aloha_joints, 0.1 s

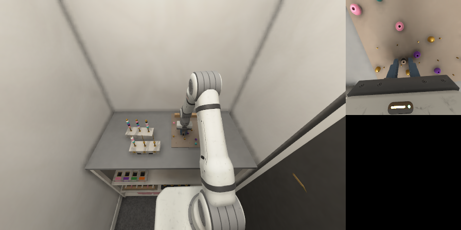R joints -5 44 109 0 28 10, 566 48 879, 0 0 -100, -9 -100 0, 25. Torso joints 581. Base. Camera 6 148 1617, 72 -2 -69, -3 -100 0
[-0.094, 0.766, 1.896, 0.000, 0.481, 0.180, 0.23, 0.581, 0.000, 0.000, 0.000]

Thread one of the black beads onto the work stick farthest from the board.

[-0.094, 0.780, 1.894, 0.000, 0.467, 0.180, 0.23, 0.581, 0.000, 0.000, 0.000]
